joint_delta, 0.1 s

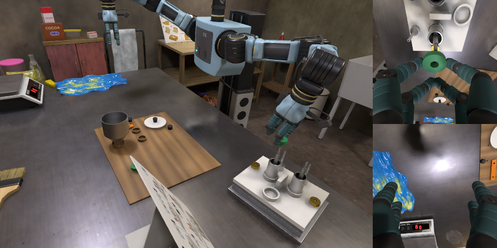R joints 124 30 -107 74 -62 99 131, 525 -169 334, 0 0 -100, 0 100 0, 112, tips 19 -66 131, 19 66 131, -19 66 131, -19 -66 131. L joints 80 131 -77 89 -70 100 -16, 148 628 218, 9 -24 -97, 92 39 -1, 29, tips 18 22 130, 19 -23 131, -19 -5 130, -19 5 130. Torso joints 677. Base. Camera 587 1038 578, -31 -79 -53, -94 34 4

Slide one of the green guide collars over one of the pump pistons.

L501499495498498496497485t500485495i500525490m500520487r500478487
